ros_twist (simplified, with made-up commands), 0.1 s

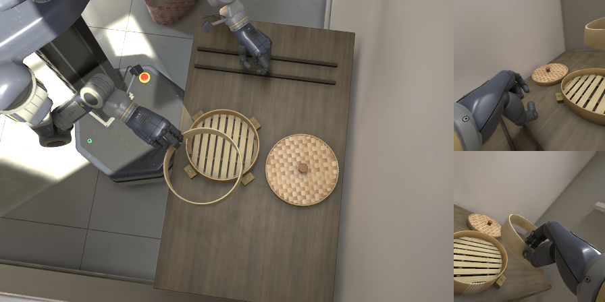R 398 -44 205, 58 5 -81, 81 9 58, 1, tips 16 37 123, 24 55 126, 4 51 124, -10 43 56, -22 42 51. L 431 265 137, 37 -35 -86, -93 -7 -37, 12, tips 17 -28 106, 18 -66 108, 6 -44 74, -10 -40 66, -21 -39 59. Base. Camera 707 -196 1463, -14 17 -98, 79 62 -1

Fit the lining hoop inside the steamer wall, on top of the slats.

right_twist: {linear: {x: -0.041, y: 0.157, z: -0.102}, angular: {x: 0.03, y: -0.09, z: 0.37}}
right_gripper: {position: 0.000}
right_thumb: {thumb_x: 0.000, thumb_y: 0.000, thumb_z: 0.000}
right_index: {index_x: 0.000, index_y: 0.000, index_z: 0.000}
right_middle: {middle_x: -0.002, middle_y: -0.009, middle_z: -0.004}
right_ring: {ring_x: 0.000, ring_y: 0.000, ring_z: 0.000}
right_little: {little_x: 0.000, little_y: 0.000, little_z: 0.000}
left_twist: {linear: {x: 0.000, y: 0.000, z: 0.000}, angular: {x: 0.00, y: 0.00, z: 0.00}}
left_gripper: {position: 0.012}
left_thumb: {thumb_x: 0.000, thumb_y: 0.000, thumb_z: 0.000}
left_index: {index_x: 0.000, index_y: 0.000, index_z: 0.000}
left_middle: {middle_x: 0.000, middle_y: 0.000, middle_z: 0.000}
left_ring: {ring_x: 0.000, ring_y: 0.000, ring_z: 0.000}
left_little: {little_x: 0.000, little_y: 0.000, little_z: 0.000}
cmd_vel: {linear: {x: 0.000, y: 0.000}, angular: {z: 0.00}}
